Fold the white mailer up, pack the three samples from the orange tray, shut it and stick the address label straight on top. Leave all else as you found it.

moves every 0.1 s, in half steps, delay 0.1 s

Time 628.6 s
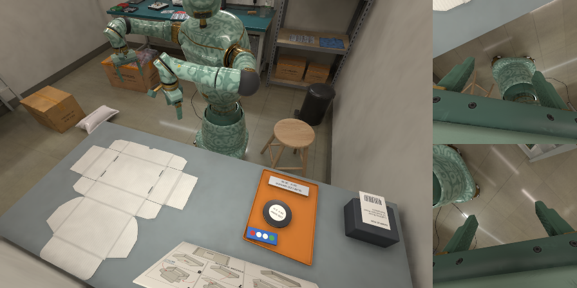C549 R385646494506600494416501445094e367605569 L450646425494600506445492583094e524598404

B520494521
B521494522
B522494522
B523493523
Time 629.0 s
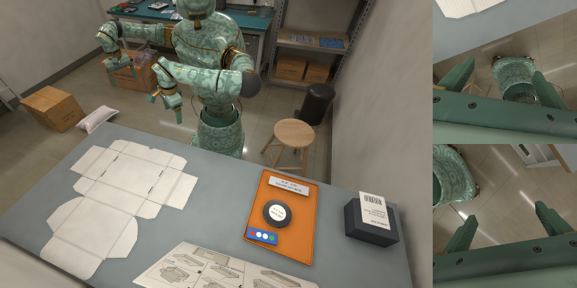C549 R380646482506600494420501440094e358605556 L450646417494600506440492580094e525598401

B523493524
B523493524
B524493525
B524493525
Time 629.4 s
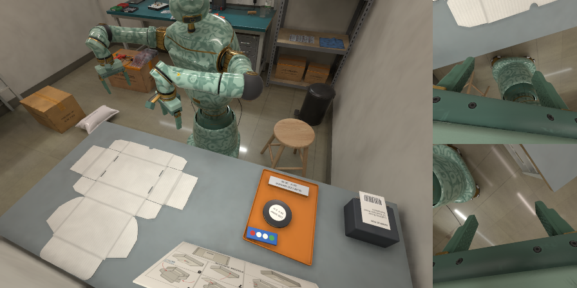C549 R376646469507600494424501435094e349605541 L450646409494600505435492575094e526598398

B524493525
B524493525
B524493525
B524493524
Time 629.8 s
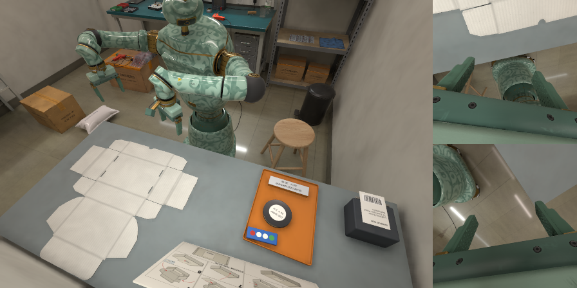C549 R372646454507600495430501429094e340605525 L450646400493600505429492570094e527598395

B524493524
B523493524
B523494524
B522494523
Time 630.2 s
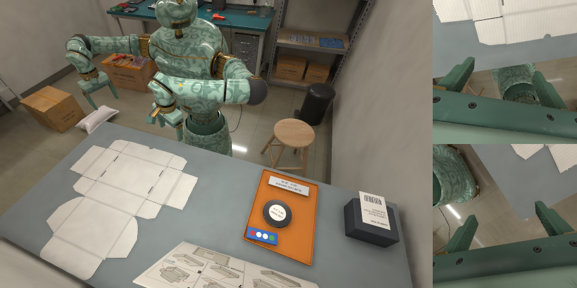C549 R370646440507600495435501424094e332605508 L452646391493600504424492565094e528598392

B521494522
B521494521
L501498503 B520494520
B519494519
